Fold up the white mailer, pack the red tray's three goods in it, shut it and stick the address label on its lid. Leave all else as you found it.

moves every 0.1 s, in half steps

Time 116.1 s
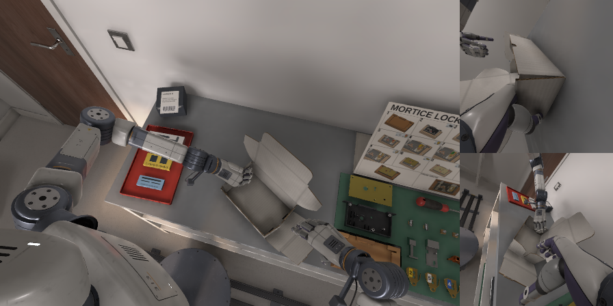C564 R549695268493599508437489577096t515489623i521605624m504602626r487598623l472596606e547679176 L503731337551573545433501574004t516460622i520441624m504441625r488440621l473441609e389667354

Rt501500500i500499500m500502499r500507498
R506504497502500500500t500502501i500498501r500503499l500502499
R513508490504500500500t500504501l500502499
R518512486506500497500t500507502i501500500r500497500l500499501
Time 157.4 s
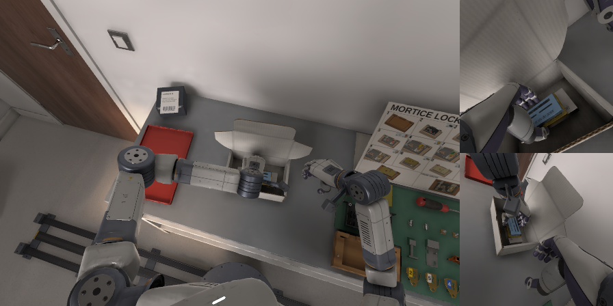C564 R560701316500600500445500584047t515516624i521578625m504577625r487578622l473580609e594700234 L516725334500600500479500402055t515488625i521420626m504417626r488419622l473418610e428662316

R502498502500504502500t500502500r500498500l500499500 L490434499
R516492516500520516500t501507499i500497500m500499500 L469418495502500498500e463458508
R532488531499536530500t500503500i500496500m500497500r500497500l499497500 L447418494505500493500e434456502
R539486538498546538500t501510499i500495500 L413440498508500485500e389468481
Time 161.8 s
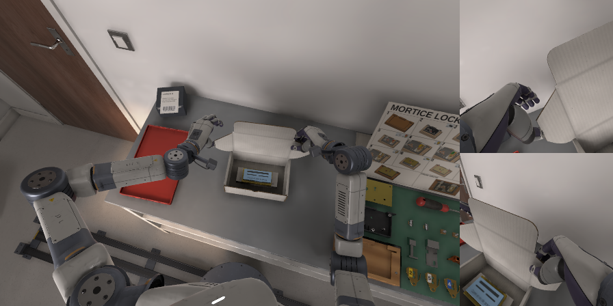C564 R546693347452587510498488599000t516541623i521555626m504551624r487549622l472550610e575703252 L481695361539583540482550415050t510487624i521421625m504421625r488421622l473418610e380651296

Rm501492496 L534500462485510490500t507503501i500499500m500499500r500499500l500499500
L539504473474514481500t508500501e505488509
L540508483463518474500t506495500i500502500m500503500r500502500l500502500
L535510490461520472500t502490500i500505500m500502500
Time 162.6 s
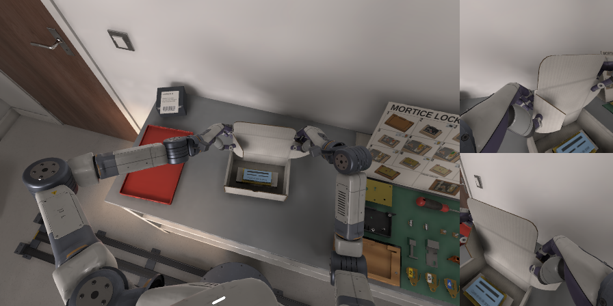C564 R546693347452587510498488599000t516542623i521555626m504551624r487549622l472550610e575703252 L496698354571570491473515405011t515460619i520437623m504432623r488426622l473424610e383647300

L519504506482504484500t501515504i501493502m500501502r500505500l500504500
L519504504486502487500t501509504i501496502m500496502r500508500l500507500
L516504502489502489500t501499501i500501500m500497501
L511506505491502493500t502480494i500510497m500503499
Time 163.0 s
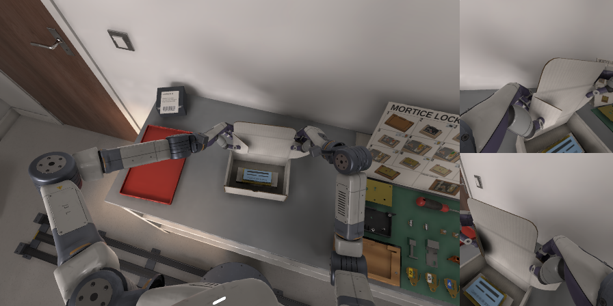C564 R546693347451587510498488599000t516542623i521555626m504551624r487549622l472550610e575703252 L500699354577562483472508404019t515467623i521436624m504431625r488434622l473431610e386645304

L509504507493502495500
L507502505496500496500t504477490i500510497m500505498
L504500504t503483492i499509497m500504498
L506500503t503484492i499510496
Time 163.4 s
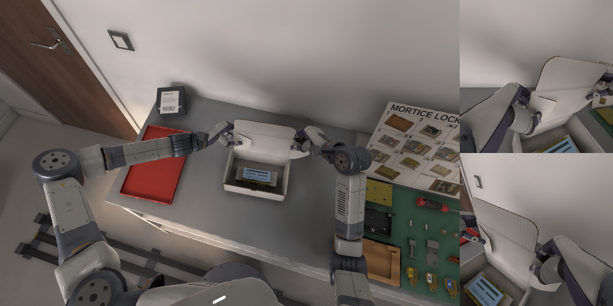C564 R546693347451587510498488599000t516542623i521555626m504551624r487549622l472550610e575703252 L501699355578560481472506404003t515457620i520440623m504437622r488434622l473432610e388644305

Rt502532482m501492495 Lt503484492i499512496
L504500502t504480490i500517494m500505499r500503500l500504500
Lr500505500l500506500
L504500500t504479490i500517494m500505500
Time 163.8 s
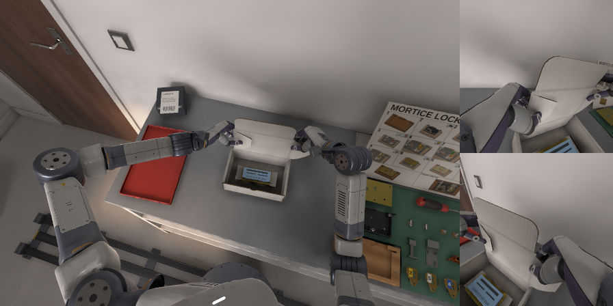C564 R546693347452587510498488599000t516541623i521555626m506551624r487549622l472550610e575703252 L501699356578560481472506404001t515457620i521440623m504440622r488438622l473436610e389644306

Lt504478489i499518493r500504500l500503500
Lt504477489m500504499l500502500
Lt504476488i499519492m501505498r500502500l500502500
Rt501525488i498482492m499494497
Rt500509497i499494498m500498499
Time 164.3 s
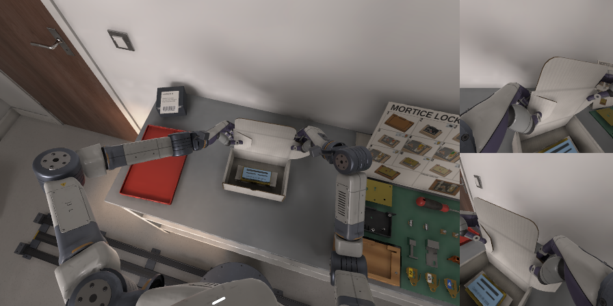C564 R546693347451587510498488599000t516541623i519555626m505551624r487549622l472550610e575703252 L501699356578560481472506404001t515457621i520441624m505441623r488441622l473439610e389644306

Rt500499500i501501500m500501500r500501500l500501500
Rt501497500i502503500m501502500r500503500l500503500
Lt505476488i500520492m500506498r500502500l500501500
hold
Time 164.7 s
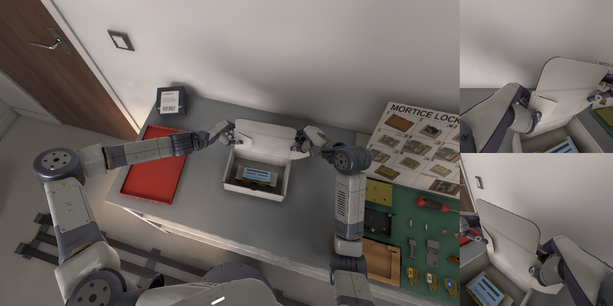C564 R545693347451587510497487599003t516538624i521558626m506553624r487551622l472553610e575703252 L501699356578560481472506404001t515457621i521440624m505441623r488441622l473440610e389644306

Rt500498500i501503500m500503500r500504500l500504500 Li500522491m500507497r500507497l500501500
Rt500497500r500503500l500503500 Lt504475487m500508497l500501500
Rt500498500i500502500
hold
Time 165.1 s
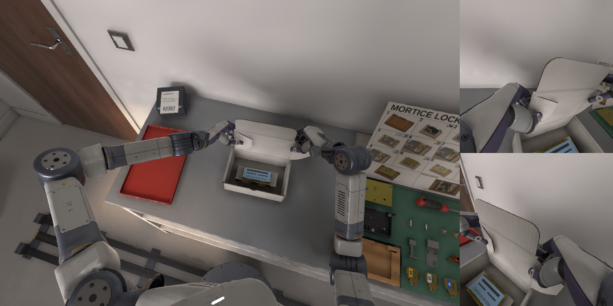C564 R545693347451587510497487599008t516535624i522561626m506556624r487554622l472556610e575703252 L501699356578560481472506404001t515458621i521442624m504442623r487443621l473441610e389644306

R504500500t500497500i500503500m500505501r500508500l500506500 Lt504473486r501504499l500501500
R524500495t499496501m499506501
R545502491t499494501i500504500m499508501r500509500l501507500
R557504487r500506500l500507500
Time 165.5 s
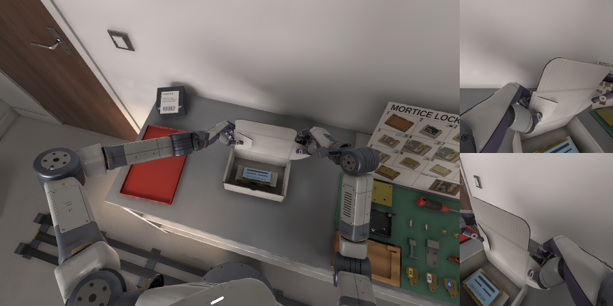C564 R551693346451587510497487599018t515531625i522564626m505563625r487564622l473563610e577702251 L501699356578560481472506404001t515457622i521441624m504442623r488443622l473442610e389644306

R563504487t500495500i499504500m499505500r500505500l500507500
R571506486502502500500t500496500m499504500r500504500l499506500
R573510488504504498500t500495500i500504500m500504500r500504500l500505500
R548512500513510492500t500496500i500504500m500504500r500504500l500504500
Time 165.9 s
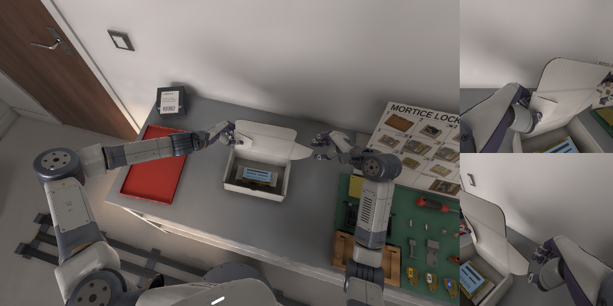C564 R566695343453587513500485599028t515525625i521568626m504569625r487569622l473571610e584702246 L501699356578560481472506404001t515457622i521441624m504442623r488443622l473442610e389644306

R520510518524518485500t500495500i500504500m500504500r500504500l500505500
R503508528530524480500t500496500i500504500m500504500r500504500l500504500
R499506528532526478500t500495500i500504500m500504500r500504500l500505500
R499504526532526480500t500496500i500504500m500504500r500504500 Lt504477489i499520492
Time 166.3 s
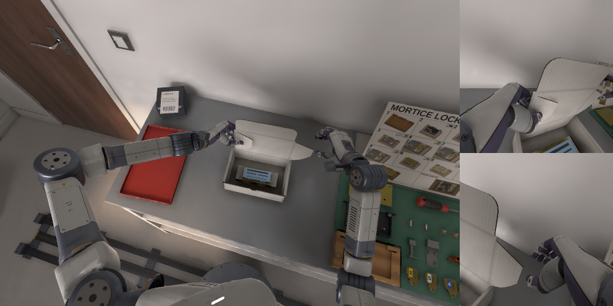C564 R568696350470587539512463592038t515520625i521574626m504574625r487574622l473577610e579706240 L501699356578560481472506404001t515457622i521441624m504442623r488443622l473442610e389644306

R497500523530522482500t500497500m500503500l500503499 Lt503484493i499516494m500505497r500503499
R486498518521516488500t500498500e464516488 Lt503480491i497517493m500506497
R475500509509508493500l500501500e487506493 Lt502475488i496518492
R473500497e495504491 Lt504472485i498520490m500507496
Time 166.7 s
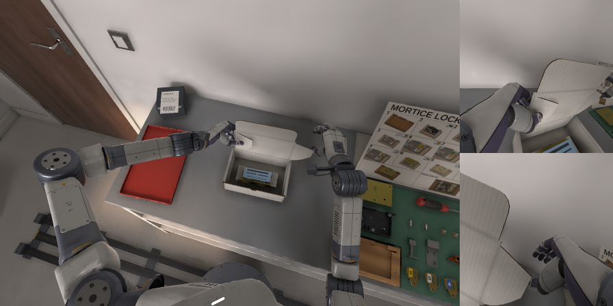C564 R565696353481583552518450585043t515518625i521576626m504576625r487576622l473579609e572710237 L502699356578560481472506404001t515458622i521442625m504442623r487443622l473442610e389644306

R478500484t500499500i500501500m500501500r500501500l500501500e492506487
R481500476500500500500e490508481 Lt504471485i497522490m501508496r501505498l500501500
R481500474t502497500i500502500m500502500r500502500l500502500 Lm501507497
R474498471
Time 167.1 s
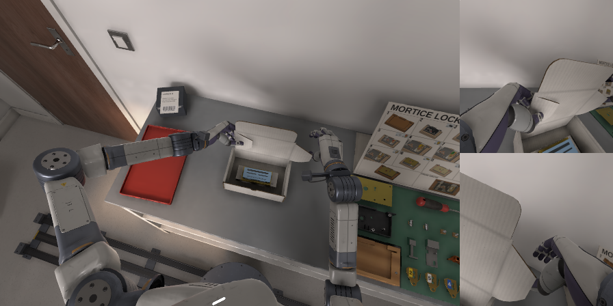C564 R561696348482583553517450585046t512516624i521577626m504577625r487578622l473581609e570711233 L501699356578560481472506404001t517459622i523443625m505443622r487444622l473443610e389644306

R466498470498500502500t504495500i500503500m500503500r500503500l500503500e495508476
R461498472495496509500t505496500
R457500479490490515500t506498500i500501500m500501500l500501500
R456502489483484526500t505500500l500499500
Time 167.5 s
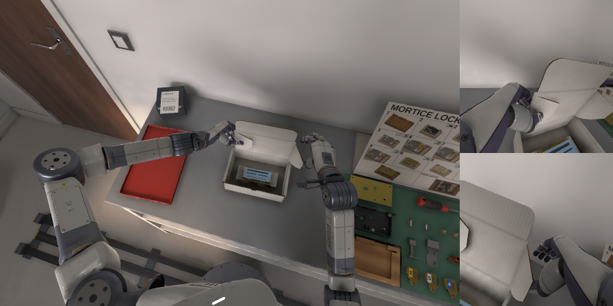C564 R552696343472584547517456588052t515512624i521579626m504580625r487580622l473583609e570712230 L501699356578560481472506404001t517458622i523442625m505443623r487444622l473443609e389644306

R460508499476480537500t502501500r501498500l500497500
R466510506475480543500t501510500i500495500m500498500
R469510510477484543500t502519497i500490498m500495499r500495500l500496500
R471508511479486541500t504530493i500484497m500491498e503492528 Lt502471485i497523489m500508497r501504499
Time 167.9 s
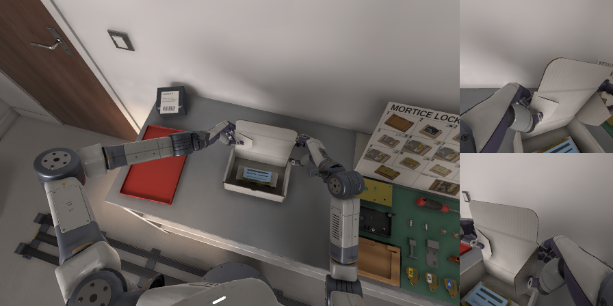C564 R544698343442577527514477596035t514523623i521571625m504576625r488576622l473578609e571710236 L501699356578560481472506404001t517458622i523442625m505443623r487444622l473443609e389644306

R475508513482488536500t504532491i499483496m500489498r500495500l500495500e521488522
R483508512485494528500t503521494i499489498r500493500l500493500e518490514
R487508512488496521500t501504499i500494499m500498500
R485506512492498517500t500499502i500493499m500497501r500491500l500492500
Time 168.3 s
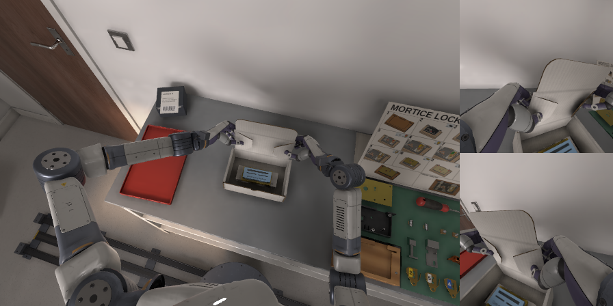C564 R540698345426566516512490599009t515540619i520562623m504568623r487569622l473571609e574708240 L502699356578560481472506404001t515458622i519442625m504443623r488444622l473443609e389644306

R485506512494498515500t500500501i500492498m500496500l500493500
R489506509495498511500t502510497i500491498m500494499
R493504509497498506500t503517493i500492498m500495499
R495504507498500504500t503518492i500492497m500496499
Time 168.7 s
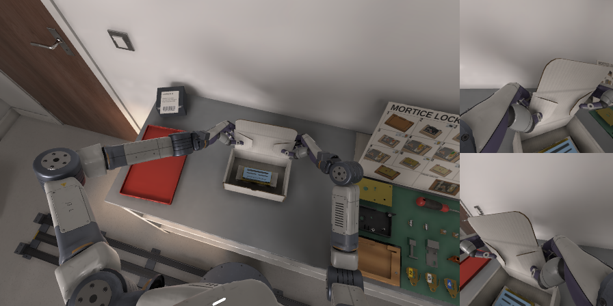C564 R538699347421561513512494599004t515541620i520559623m504561623r488563622l473565609e572708242 L501699356578560481472506404001t514458622i519442625m504443623r488444622l473443609e389644306

R493504507t503518491i500491496
R493504507t503518491i500489496
R493502509t503521490i500484495m500495499r500495500l500496500
Rt503521490i499483494m500494498
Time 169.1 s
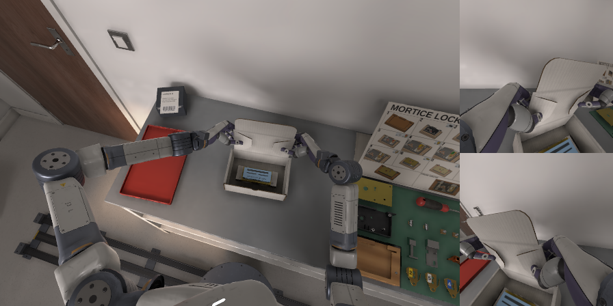C564 R538699348421560513513494599002t515542620i521559623m504559623r487561622l473563609e572708243 L501699356578560481472506404001t514458622i519442625m504443623r488445622l473443609e389643306

Rt503522490i499482494m500494499l500496500 Lm501508496r500502500
Rt503524489i499482493m501494498r500497500l500497500
Ri500481493m501494498l500497500
Rt504525487i500480492m501493497r500497500 Lm500508496r500499500
hold
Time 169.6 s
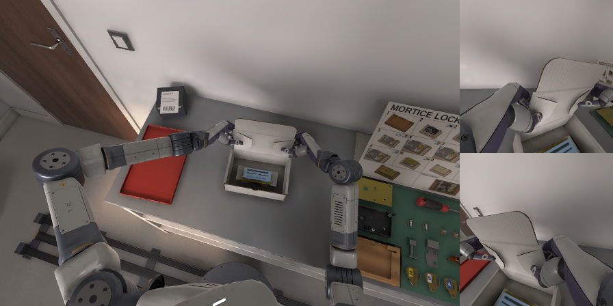C564 R538699348421560514513494599001t515542621i522558624m505558623r487557622l473558609e572708243 L501699356578560481472506404001t514458622i519442625m505443623r488444623l473443609e389643306

hold
R492504501r500496498 Lt504472485m500507496r500505497
R492504499t502523489i497484494m500494498r500497498
Rt501516494i498488496m500497499r500498499
R494504497t500509497i499492497m500498499
Rt501503499i501497499m500499499r500499500
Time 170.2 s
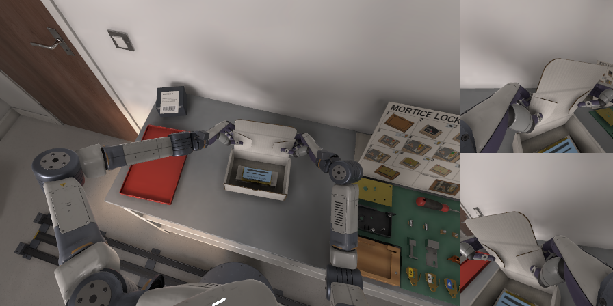C564 R538699348421560514513494599002t515541622i521559625m505558624r487556622l473558609e572708243 L501699356578560481472506404001t514459622i519443625m504443622r487445621l473443609e389644306

R494504497t501500500i501500500m500500499r501500500l500501500
R496504496t501498500i501502500m500502500r500502500l500503500
R498502496t500499500i501500500m500501500r500501500l500502500
R500502496t500498499i500501499m500502500r500502500l500503500 Lt504471485i501523489r501503499
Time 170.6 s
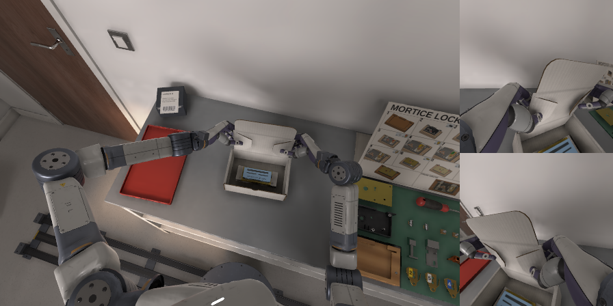C564 R538699347421560513512494599008t515538622i523562625m505561624r487559622l473561609e572708242 L501699356578560481472506404001t514459622i519443625m504443622r487445621l473443609e389644306

R503502494t500493500i500505499m500506500r500509500l500508500
R507502493t500486502i499510500m500511501r500515500l499512500
R511500493t500485502i499509500m500511501r500510499l500509500
R513500492t501483502i499507501r500508499l500508500
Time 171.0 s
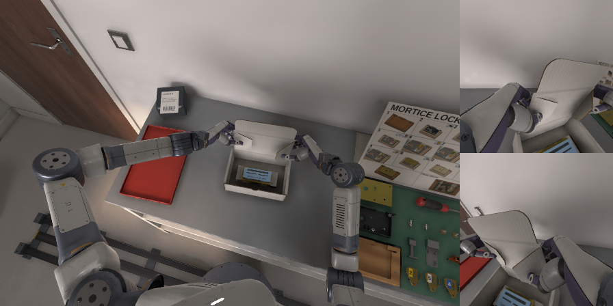C564 R539699346421560513512494599033t514523624i522572625m505572625r487572622l473572609e573708241 L501699356578560481472506404001t514459622i520443625m504443622r488445622l473443609e389644306

R513502490t501485501i499505501m500505501r500505499l500507500
R519502490t501487500r500505500l500506500 Li500523488r500502499
R525500491i500504500m500505501r500505500l500506500
R534500494t500501500
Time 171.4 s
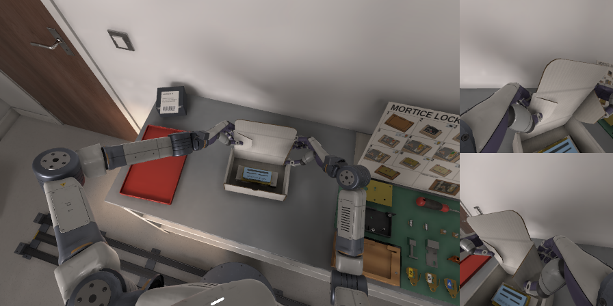C564 R544699344421560513512494599053t515509624i521577626m504577626r487578621l473580609e575708239 L501699356578560481472506404001t514459622i519443625m504443622r488444622l473443609e389644306

R538496496502500498500t500505501
R540482493509504491500
R537464492520508482500t500503500i500501500
R518440486533514468500
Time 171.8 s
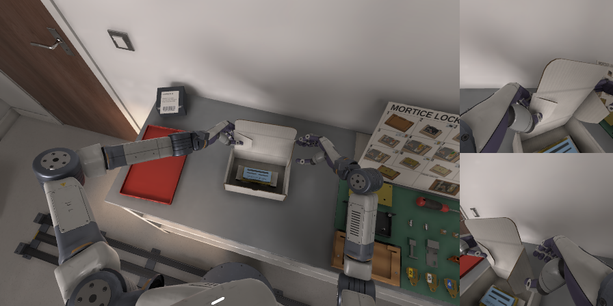C564 R552694342429566523515482597049t516515625i521579626m504579626r487579621l473581609e579707237 L501699356578560481472506404001t514459622i519443625m504443622r488444622l473443609e389644306

R497420478546518458500e489512471
R485410474551520454500
R481414474551522454500 Li500524488r500501500
R479416476551522454500
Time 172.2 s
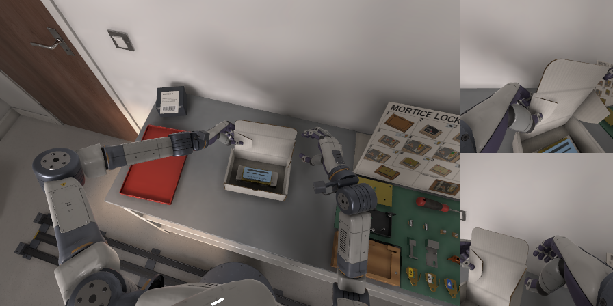C564 R550675338459570558516443580049t516515624i521579626m504579626r487579621l473582609e575710231 L501699356578560481472506404001t514459623i520443625m504443622r488444622l473443609e389644306

R476420481549522454500t499499500r500501500
R462430500546524460500e456512503
R444440525543524469500i500501500m500501500l500501500e456506521
R429452548538524478500e444502541
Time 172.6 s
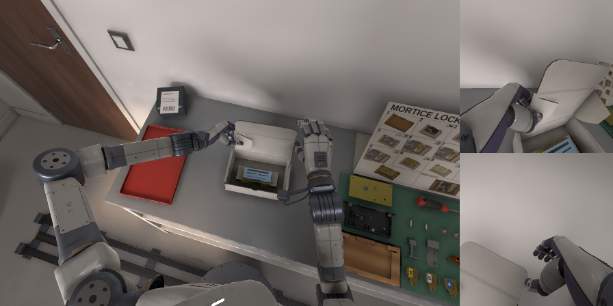C564 R541659341489554584509417555050t515514624i521579626m504579626r487580621l473582609e566713231 L501699356578560481472506404001t515459623i521443625m504443623r488444622l473443609e389644306

R419460564536526482500t500499500r501501500e428498553
R415466568534526484500e416494554
R423474563531524486500r500501500e421490547
R452500542521514490500e461494525
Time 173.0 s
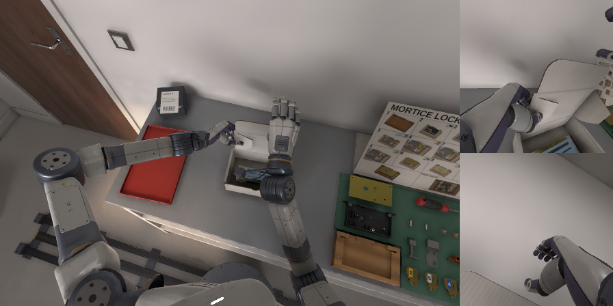C564 R524652355509533594507406532051t515514624i521580626m504580626r488581621l473582609e549711243 L501699356578560481472506404001t515459623i521443625m504443623r488444622l473443609e389644306

R484524520e504500502
R502530498e521504488
R502520484e520504482
R499516476e518506480
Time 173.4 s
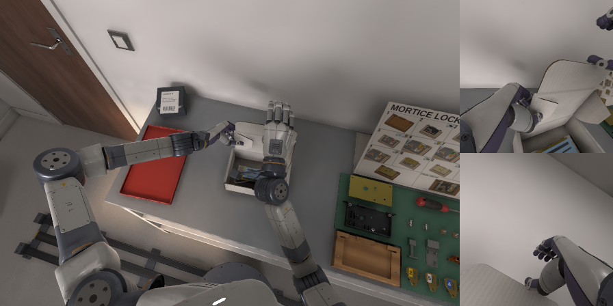C564 R523657354510531595506405530048t515516624i521580626m504580626r487581621l473582609e551712241 L501699355578560481472506404001t515459623i521443625m504443623r488444622l473443609e389644306

R497514476e520506482
R497516472t500495500e526504483
R496520468t500493500e534502480 Lt504470484
R494528464t500490501e537502476
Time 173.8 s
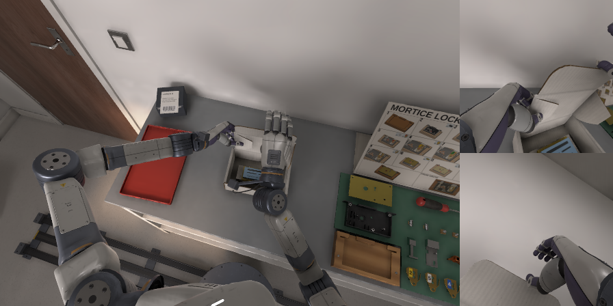C564 R522659347510530595506405530042t516523623i521580626m504580626r487581621l473582609e556713238 L501699355578560481471506404001t515459623i521444624m504443622r488444622l473443609e389644306

R494536462t499487501e539502471
R494550466t499483501e547500472
R497564474t499478501e541500469
R501574488496502500500t498474501e524504465 Lt504472486i498522489r500502500
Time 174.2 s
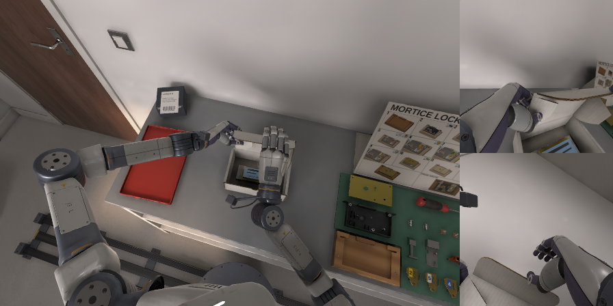C564 R520668339510531595506405530042t516523623i521580626m504580626r487581621l473582609e565713232 L502699356578560481472506404001t515458622i521442625m504443623r487443622l473443609e389644306

R502574500490502501500t498472501 Lt503476488i498521490
R506556513473498507500t498480499 Lt502480491i498519491m500506498r500501500
R511542523455496513500t499488499e509492529 L500502498t501486494i497513494m500504498r500499500
R511524527442494517500t499492499e517482562 L500500500t500494498i499504499m500501500r500499500
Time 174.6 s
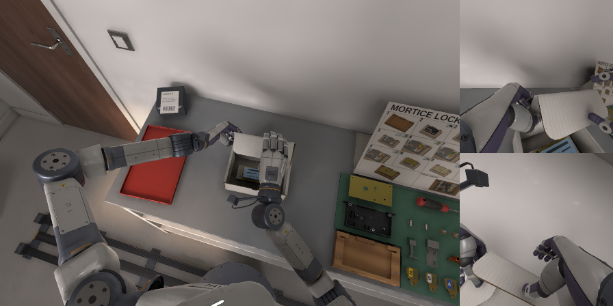C564 R521679341506552585512415551062t515503624i521580626m504580626r487581621l473582609e566713231 L501699355578560481472506404002t514460623i520443624m504443623r487442623l473443609e389644306

R509514527436492518500t499496500e520470588 L496502502t501500500i502498501m500499500l500499500
R503510526434490520500t499500500e528458601 L496502500t501502500i501496500m500496500r500497500l500496500
R503512524434490522500t499502500e526450604 Lt500499500i501499500m500499500r500499500l500499500
R503512522434490522500t500504500e521444596 L498500498t500501499i501498500m500498500r500498500l500497500
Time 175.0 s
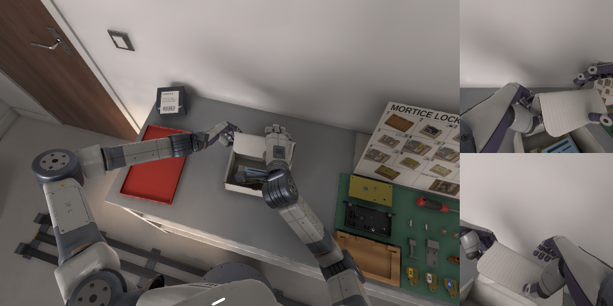C564 R522683345491586551518451586060t514504624i521580626m504580626r487581621l473582609e571704251 L501699355578560481472506404008t515463624i522439625m504440623r487440623l473441610e388644305

R502514520434490522500t500505500e518440588 L498500498t499507499i501494500m500494500r500491499l500491500
R502516518434492522500t501505501e521436580 L496500498t499513500i500490500m500488501r501492499l499489500
R502518514440492519500t501506501e518440566 L494500497t500512501i499492500r500493499l500492500
R501510508463494512500t501505500e511462539 L490500497t500514501i499494500m500493502r500494499l500493500
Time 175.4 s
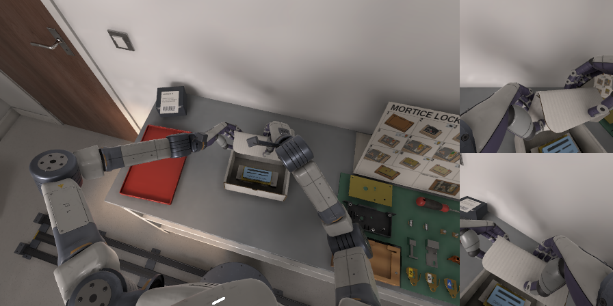C564 R522686347477597511516493598056t514509625i521580626m504580626r487581621l473582609e575691268 L500699354578560481472506404029t514474624i522431625m504430624r488432622l472431610e387644305

R498504502487498506500t501505500e504486514 L488500497t501514500i499495500m500496501r500492500l500492500
R498502500498500500500t501505500 L483498496t501509500r500494500
Rt501505500 L481498496t500503500i500495500m500496500r500494500l500494500
L476500501t500499500
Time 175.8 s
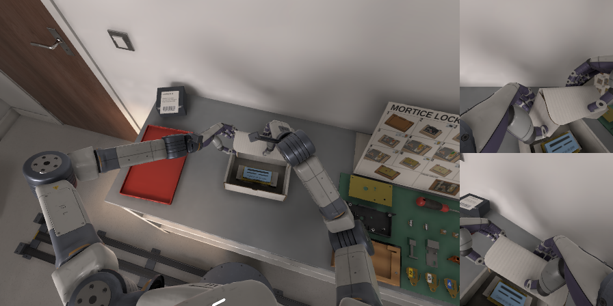C564 R522686347475597505515499599052t514512625i521580626m504580626r487581621l473582609e576689270 L496699354578560481472506404046t515486624i521424625m504424625r487423622l472421610e385642303

L470502505t500499500i500496500m500496500r500496500l500497500
Rt502504500 L459500513r500498500
L448500516502500504500
L434496506510500521500
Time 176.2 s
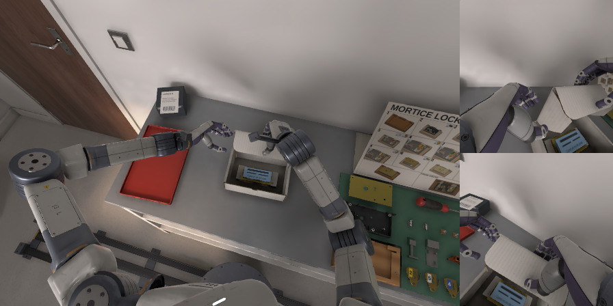C564 R522686347475597505515499599051t515513625i521580626m504580626r487581621l473582609e576689270 L486699356576563482472507404049t515485624i521421625m504421625r487421622l472419610e382636302

Rt501503499 L431494492516502534500
L455494491513502525500
hold
L500504500500500502500
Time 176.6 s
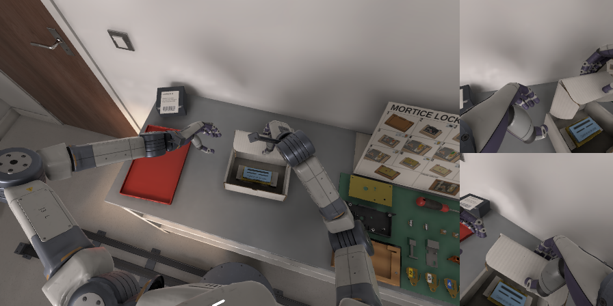C564 R522686347475597505515499599050t516515624i521580626m504580626r487581621l473582609e576689270 L478698355566574487470510405049t515485624i521421625m504421625r487421622l472419610e378627298

L502502502
hold
R500502500t500502501
hold
